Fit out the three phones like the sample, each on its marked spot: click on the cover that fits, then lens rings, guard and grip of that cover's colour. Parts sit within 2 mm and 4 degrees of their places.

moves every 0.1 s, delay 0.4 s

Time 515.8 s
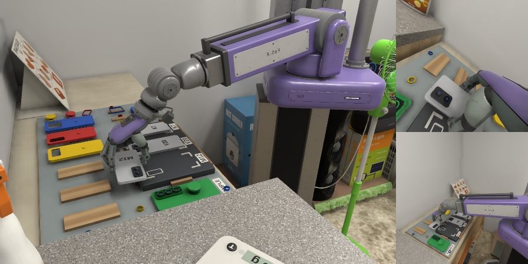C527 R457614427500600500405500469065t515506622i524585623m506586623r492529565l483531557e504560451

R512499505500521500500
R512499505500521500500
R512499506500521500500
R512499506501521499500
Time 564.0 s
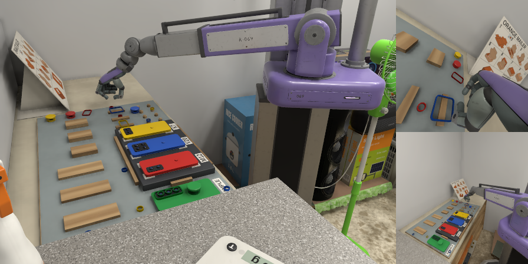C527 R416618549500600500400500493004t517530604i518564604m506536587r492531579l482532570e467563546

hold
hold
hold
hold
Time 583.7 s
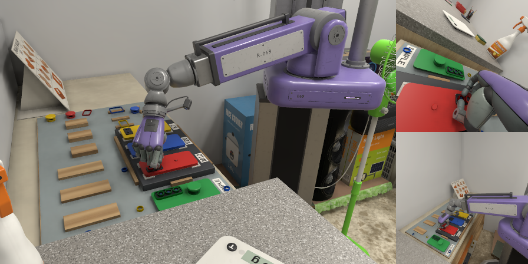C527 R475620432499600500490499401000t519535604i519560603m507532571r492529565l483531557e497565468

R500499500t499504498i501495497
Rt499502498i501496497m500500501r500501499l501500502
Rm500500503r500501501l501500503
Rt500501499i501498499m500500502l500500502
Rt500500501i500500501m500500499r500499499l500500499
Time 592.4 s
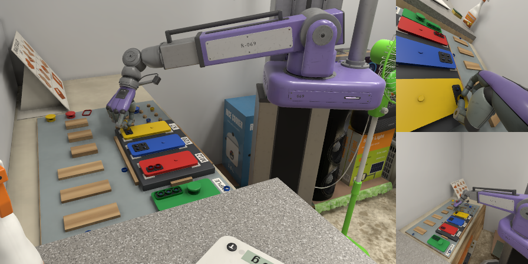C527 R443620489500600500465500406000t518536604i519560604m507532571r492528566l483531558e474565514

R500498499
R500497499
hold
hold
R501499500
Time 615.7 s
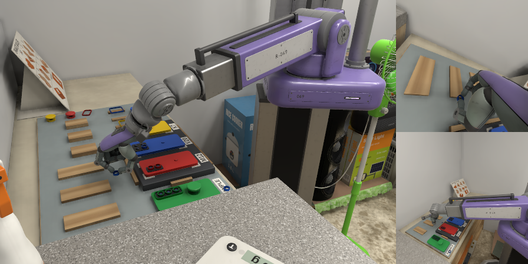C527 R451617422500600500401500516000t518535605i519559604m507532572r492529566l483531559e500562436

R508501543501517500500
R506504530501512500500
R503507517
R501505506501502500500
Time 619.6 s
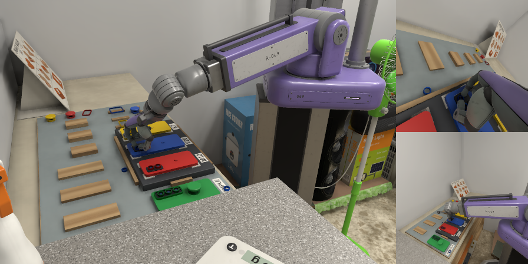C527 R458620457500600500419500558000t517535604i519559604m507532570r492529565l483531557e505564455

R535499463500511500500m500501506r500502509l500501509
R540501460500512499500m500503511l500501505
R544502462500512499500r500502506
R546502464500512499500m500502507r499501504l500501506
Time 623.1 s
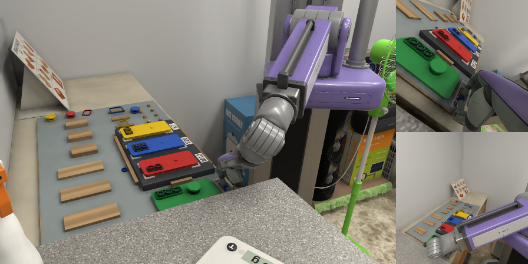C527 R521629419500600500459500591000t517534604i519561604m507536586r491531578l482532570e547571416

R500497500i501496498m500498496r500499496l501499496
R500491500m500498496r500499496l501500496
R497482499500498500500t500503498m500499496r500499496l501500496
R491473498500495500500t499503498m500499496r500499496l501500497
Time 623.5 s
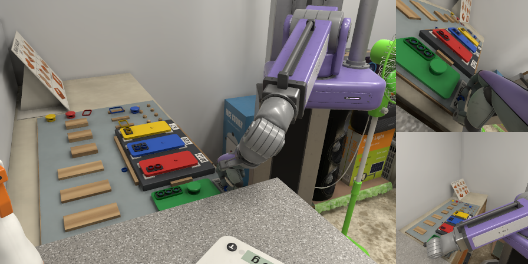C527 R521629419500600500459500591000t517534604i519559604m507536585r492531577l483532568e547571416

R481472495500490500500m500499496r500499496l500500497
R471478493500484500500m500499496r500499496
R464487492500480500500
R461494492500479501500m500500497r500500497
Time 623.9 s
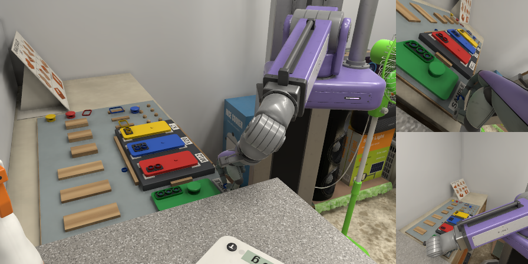C527 R521625419500600500458500591000t519535604i519559604m507533579r492530572l483531563e547568417

R461498494500479501500
R460500496500478501500
R460500499500478501500
R460500501500479501500
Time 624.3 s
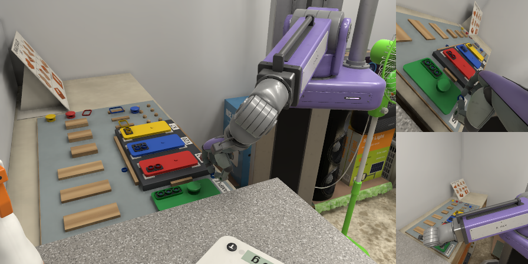C527 R511616416501600500441501581000t518535604i519559604m507532575r492529568l483531559e542561417

R460500505499479501500
R460500508499479501500
R462500512499479501500
R462500515500478501500
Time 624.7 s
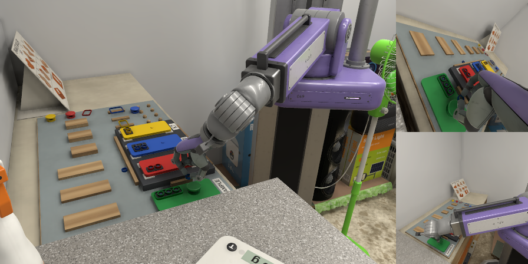C527 R495616414501600501420500561000t518535604i519559604m507532573r492529567l483531559e533561420

R465500518500478501500
R466500521499479501500
R469500524499479501500
R472500527499479501500
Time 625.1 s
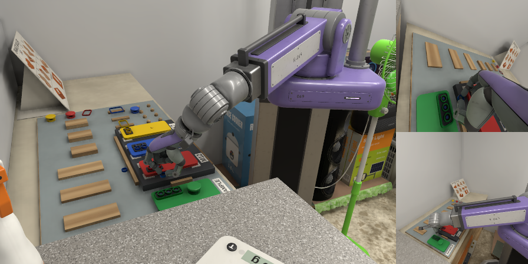C527 R479616417501600500407501535000t518535604i519559604m507532573r492529567l483531559e523561428

R475499529500479501500
R478499530500479501500
R482499531500479501500
R486500531500479501500
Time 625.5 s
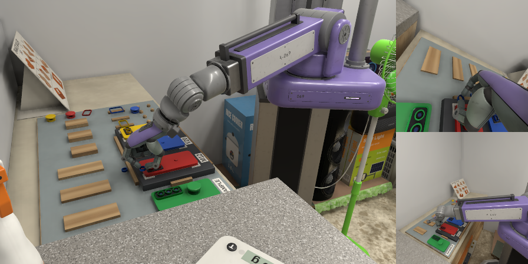C527 R465616424501600500400501507000t518535604i519559604m507532573r492529567l483531559e513561441

R489500531500479501500
R493500530500479501500
R496499529500479500500
R499499527500479500500
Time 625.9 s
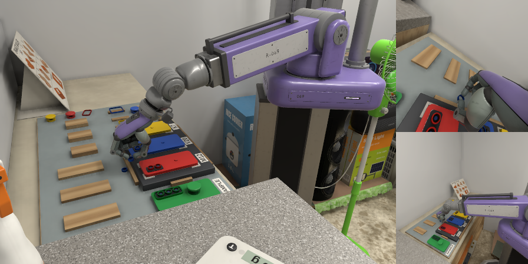C527 R456616436501600500403501478000t518535604i519559604m507532573r492529567l483531559e505561457

R501500525500479500500
R503500524500479500500
R504500522500479500500
R505499519501481500500
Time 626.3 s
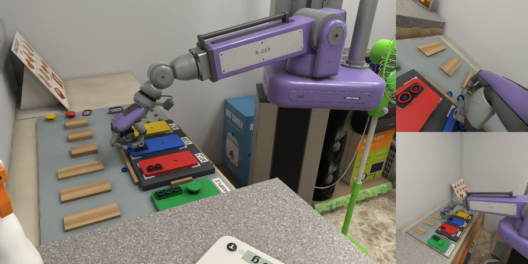C527 R453616448500600500413500451000t518535604i519559604m507532573r492529567l483531559e499561472

R504502513501486500500
R503508507500492500500
R501510502
R501505500500499500500
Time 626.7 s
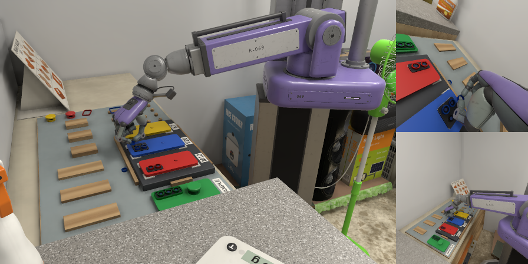C527 R454616458500600499431499428000t518535604i519559604m507532573r492529567l483531559e495561485

hold
hold
R500500500
hold
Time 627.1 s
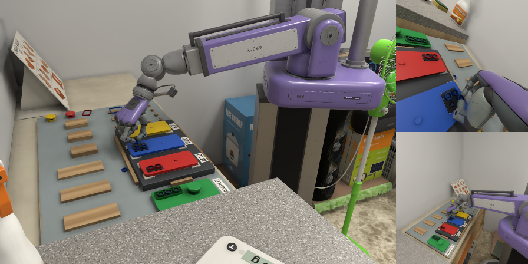C527 R455618462500600499441499419000t518535604i519559604m507532573r492529567l483531559e493563489

R500502500
R500503500
R500504500
R501503500
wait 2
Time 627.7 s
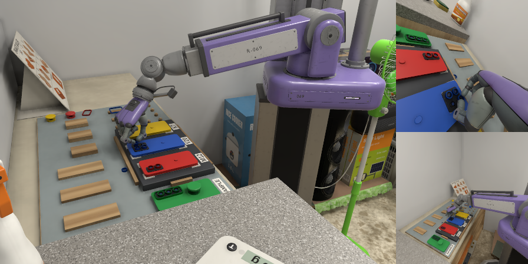C527 R455619462500600500441499419000t518535604i519559604m507532573r492529567l483531559e493563489

hold
R500503500t500504497i501493497m500500499r500500497l501500500
R500504500t500505497m500500498l501500499
R500505500
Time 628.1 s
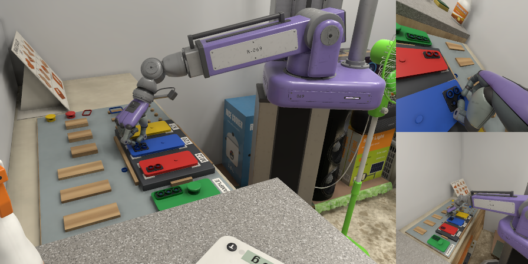C527 R455620462500600499441499419000t518535604i519559604m507532573r492529567l483531559e493564489

R500505500m500500498r499500497
hold
Ri501493497
R500502500l501500500
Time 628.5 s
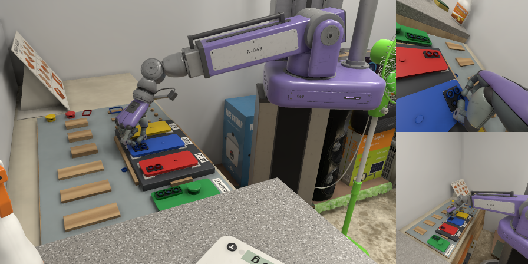C527 R455620462500600499441499419000t518535604i519559604m507533571r492529565l483531558e493565489

R500498500
hold
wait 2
Rt500504497i501495497l500500501
R501500499t500501499i500498499r500500499l500500501
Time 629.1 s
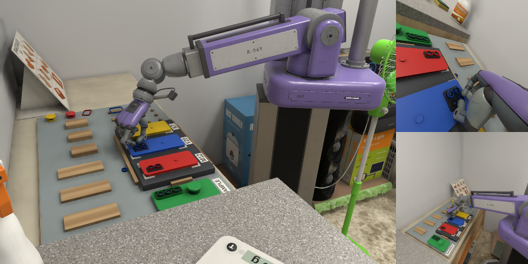C527 R455620462500600499441499419000t518535604i519559604m507533570r492528564l483531557e493565489

Rt500499500i500501500r500500501l501500500
R501499499r501500500l501500500
R500492499t500498500i500501500r500500499
R500485498501498500500i500502501m500500501r499500500l500500501
R499486495501493500500t500496500i499505501m500502505r499501506l500500502
R498491490500487500500m500502509l500500508
R497497487500483500500m500502509r500500506l500500508
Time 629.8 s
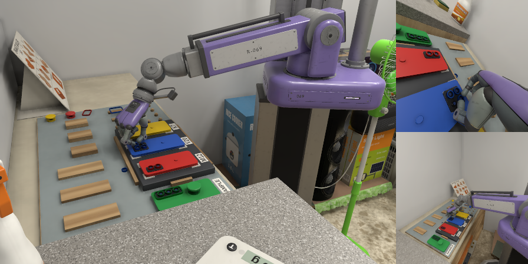C527 R455620462500600500441499419000t517535604i519560604m507532570r493528565l483531557e493564489

R497499486500481500500m499502510r500501504l499501509
R497500485500480500500m499501506r500501503
R496501485500480500500m500501505r500501503l500502505
R496501486500480500500m500501503r500501503
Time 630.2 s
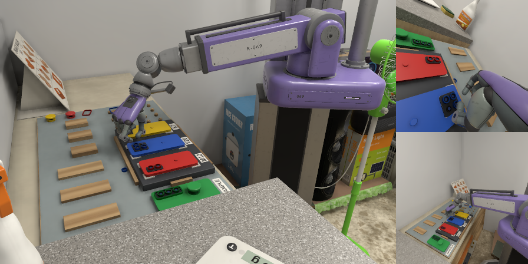C527 R454615459500600500452500413004t518531604i518565605m507534577r492529571l483530562e490561488

R497501486499480499500
R497501486499480499500r500501501l500500502
R497501485500481500500
R497502485500481500500
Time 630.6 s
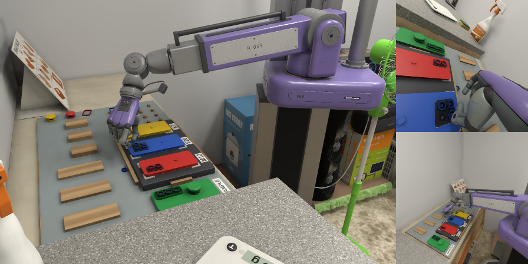C527 R453616453499600501477500403005t518530604i518565605m506535585r492530576l482532569e482561485

R497503485500480500500
R497504486500480500500
R497506486500481500500
R497512487500483500500
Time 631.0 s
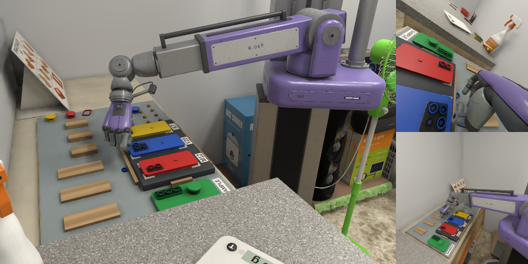C527 R451616448500600500504500400005t517530604i518565605m506536586r492531578l481532571e472562480

R498517489500485500500
R499518493500491500500
R500516498
R501510500
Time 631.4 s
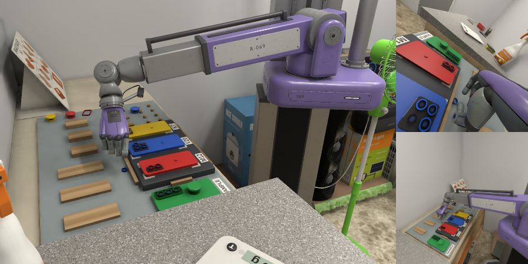C527 R450619442500600500531500405005t517530604i518565605m506536586r492531578l481532571e463563474

hold
hold
hold
R500502500
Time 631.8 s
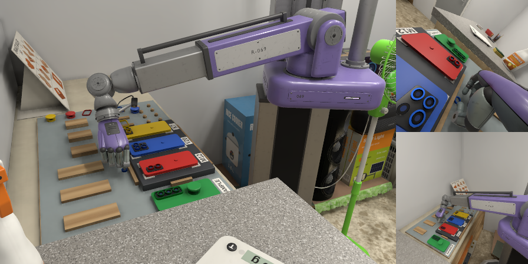C527 R449626440500600500541500409005t517530604i518565605m506536586r492531578l481532571e459570469

R501506500
R501507500
R501505500
hold
hold
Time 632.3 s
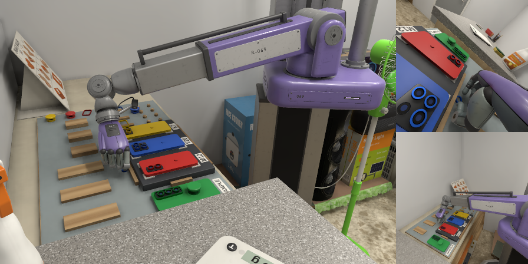C527 R449627440500600500541500409005t517530604i518565605m506536586r492531578l481532571e459571469

hold
Rt500504499i500496499
Rt500505500i501495499
Ri501495499
Ri501495499
Rt500502500i500498500
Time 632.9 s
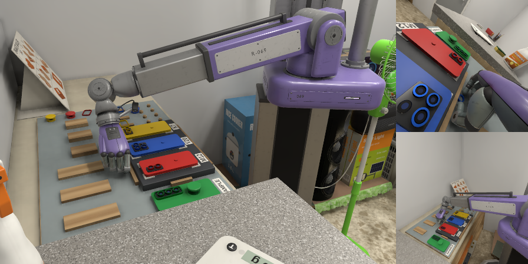C527 R449629440500600500541500409005t517530604i518565605m506536586r492531578l481532571e459573469

Rt500499498i500499499l501500499
Rt500501497i500497498m500499496r500499496l502500497
Rm500498496l502499496
R501497499t501503499i501496498m500498496r500499496l502499496
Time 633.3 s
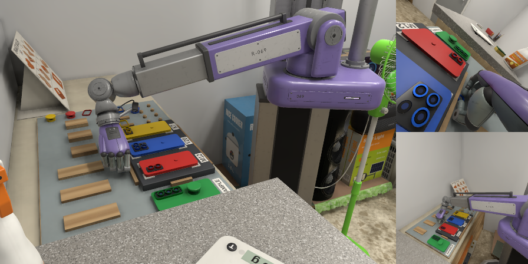C527 R449629440500600500541500409000t517534605i519560604m506536586r492531578l481532571e459573469

R501492499m500498496r500499496l501499496
R501484501500501500500t500503499m500499496r500499496l501499496
R502474503500503500500m500499496r500499496l501500496
R503471508500507500500m500499496r500499496
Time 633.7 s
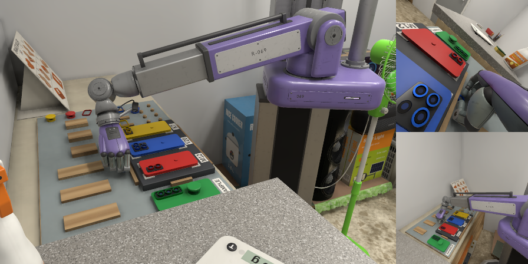C527 R449629440500600500541500409000t518534603i519559603m506535583r492531575l482532568e459573469

R506476514500512499500m500499496r500499496l501500498
R508483518500517499500m500499496r500499496l500500498
R509490519500519500500
R509494520500519500500
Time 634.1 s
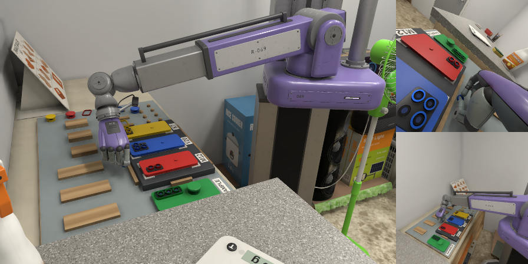C527 R450623440500600500539500408000t518535604i519559604m506533579r492530571l483530563e460568470

R509497520500519500500
R509499520500519500500m500501499r499501498l501501500
R509500519500518500500
R509499519501518500500
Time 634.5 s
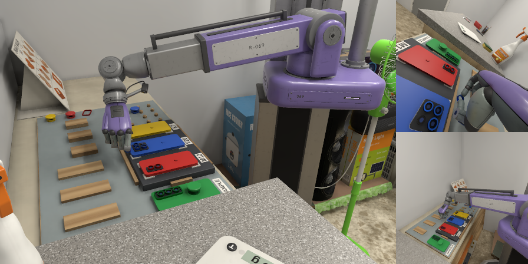C527 R452615447500600500520500402000t518535604i519559604m507532574r492528567l483530559e468561478

R509499520501519500500
R508500519500518501500
R507502517500516501500
R505505511500511500500
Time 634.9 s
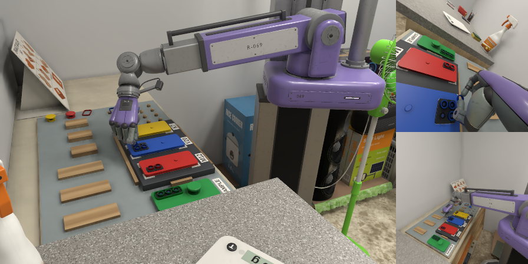C527 R456615455501600499493500400000t518535604i519559604m507533573r492529566l483531559e478561486

R503510505
R501510501501501500500
R500506500
hold
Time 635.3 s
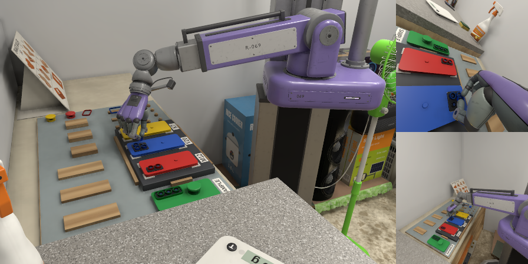C527 R459615462500600499469499405000t518535604i519559604m507533573r492529566l483531559e488561492

hold
hold
R500501500t499503497i500496499r500500498
R500503500
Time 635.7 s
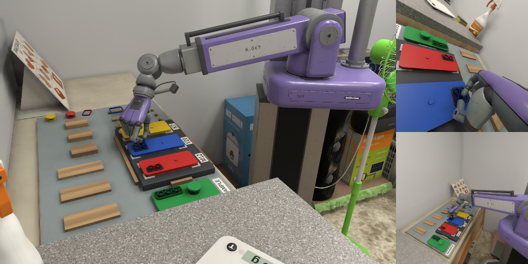C527 R459619464500600500465500406000t518535604i519559604m507533573r492529566l483531559e490563493

R500504500
R500503500
Rt500501499
Ri501495497
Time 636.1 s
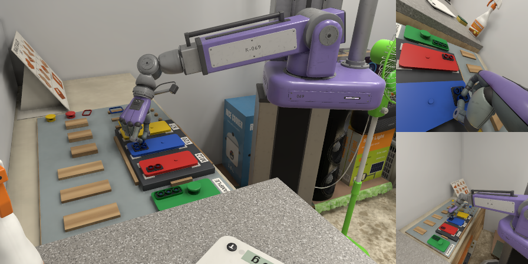C527 R459619464500600500465500406000t518536604i519559604m507533573r492529566l483531559e490563493

hold
hold
R501503499t499504497i501493496m500500499
R500505499r500500498l501500500
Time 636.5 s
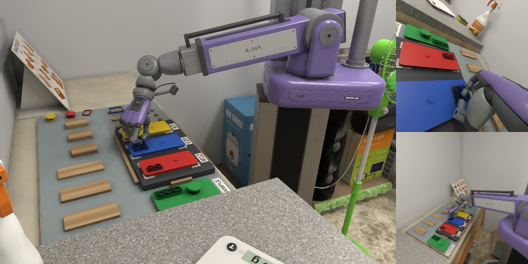C527 R459620464500600500465500406000t518536603i519559605m507533573r492529566l483531559e490564493

R500506500m500500498r500500497l501500499
R500506500
hold
hold
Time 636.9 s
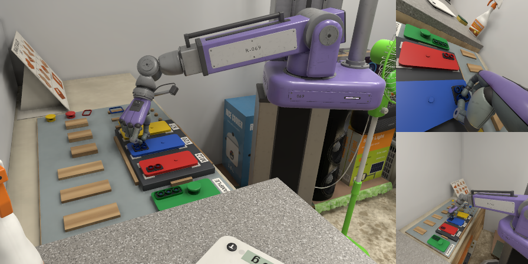C527 R459620464500600500465500406000t518536603i519559604m507533572r492529566l483531559e490564493

R500502499
R500498499
hold
R501498500t499503497i501494497m500500499
Rt499501498i501496498
Rm500500502r499501500l501500502
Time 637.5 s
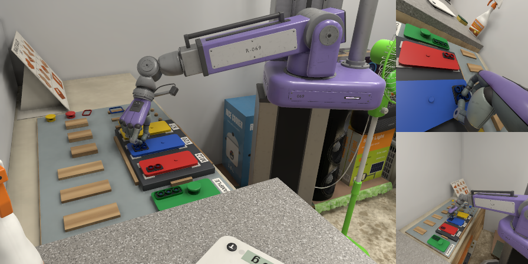C527 R459620464500600500465500406000t518536603i519559603m507533571r492529564l483531557e489565493

Rm500500504r499501502l501500504
R500500499t500501499i500498499m500500502r500500501l500500502
Rt500501500i499500500m500500498r500499499l500500499
R500500500t500499500i500501500
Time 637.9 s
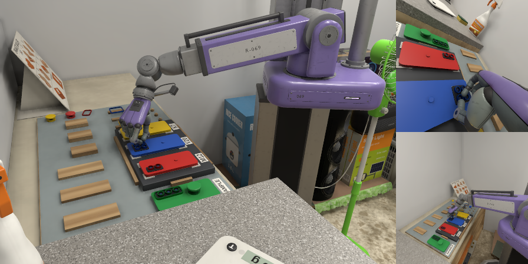C527 R459620464500600500465500406000t518536604i519559604m507533570r492529564l483531557e490564493

R501501500r500500498
R501496500t500498500i500502500
R500487500t500498500
R496484508500504500500t500495500i499506501m500500503r500500503l500500502
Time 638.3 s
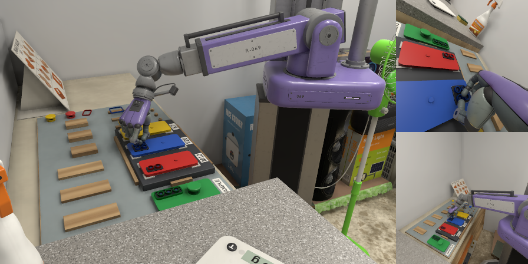C527 R459620464500600500465500406000t517535604i519559604m507533571r492529566l483531558e490564493

R490488522500510500500t500492500i499508501m500501510r500499505l500500508
R484495534500516500500t500491501i499509501m500501507r499501509l500500506
R480498540500519500500i499506500m500500507l500501508
R479500542500520501500m500503508l500501506
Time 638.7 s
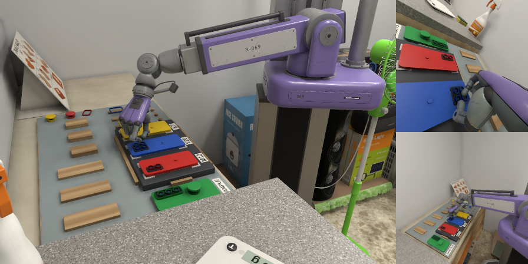C527 R459617464500600500465500406000t517533604i519561604m507533570r492529565l483531557e490563493

R479501543500520501500r500501503l500501506
R479502544501520500500t500500499m499502505r500501503l500501502
R479502544501521500500l500501502
R479502543501521500500l500501502
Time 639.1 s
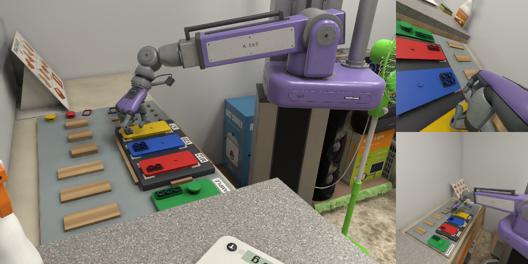C527 R452615478501600500445500416014t517524605i517571605m507533580r492530574l482531566e489560501

R479501543501520501500
R480505540501518501500
R483512535501517501500
R488517525501512500500
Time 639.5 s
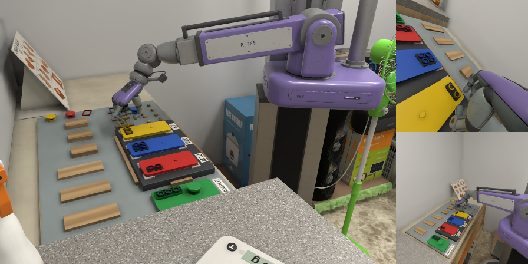C527 R444616495501600499424500435015t517523604i517572605m506536586r492531577l482532569e487561512

R494518512500506500500
R499514503
hold
hold
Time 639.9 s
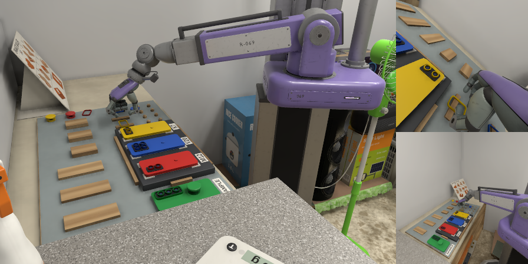C527 R436619511500600500411500455015t517523604i517572605m506536586r492531578l482532570e484563521

hold
R500499499
hold
hold
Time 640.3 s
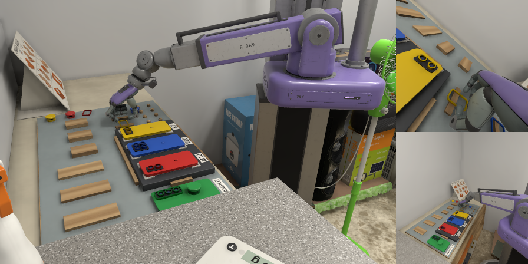C527 R435624513500600499409500458015t517523604i517572605m506536586r492531578l482532570e483568523

R500499498
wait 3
R501503499501501500500
R502507499
R502508499
R501505499
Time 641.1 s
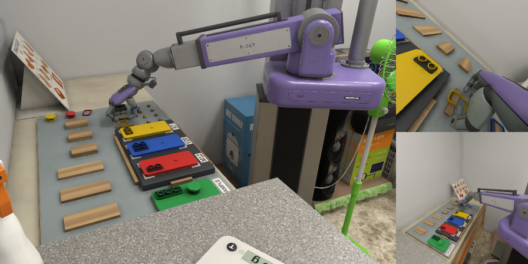C527 R435624512500600499409500458015t517523604i517572605m506536586r492531578l482532570e483568523

R500503499
hold
hold
hold
